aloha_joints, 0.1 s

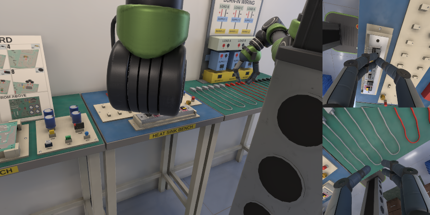R joints 42 -1 105 41 -108 89, 392 -410 113, 0 0 -100, -50 -87 0, 24, tips 0 -21 146, 12 20 147, -12 20 147. L joints -35 -15 110 -27 -65 -135, 384 62 65, 0 0 -100, 100 8 0, 0, tips 0 7 145, 12 -5 147, -12 -6 146. Torso joints 732. Base. Camera -227 386 392, 77 -46 -43, -48 -87 7
[-0.616, -0.261, 1.920, -0.473, -1.131, -2.359, 0.00, 0.000, 0.007, 0.145, 0.012, -0.005, 0.147, -0.012, -0.006, 0.146, 0.736, -0.020, 1.829, 0.722, -1.890, 1.561, 0.19, 0.000, -0.021, 0.146, 0.012, 0.020, 0.147, -0.012, 0.020, 0.147, 0.732, 0.000, 0.000, 0.000]

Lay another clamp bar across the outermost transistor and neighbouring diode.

[-0.611, -0.263, 1.921, -0.457, -1.117, -2.389, 0.00, 0.000, 0.003, 0.143, 0.012, 0.000, 0.145, -0.012, -0.003, 0.145, 0.736, -0.020, 1.829, 0.722, -1.890, 1.561, 0.19, 0.000, -0.022, 0.146, 0.012, 0.020, 0.147, -0.012, 0.020, 0.147, 0.732, 0.000, 0.000, 0.000]
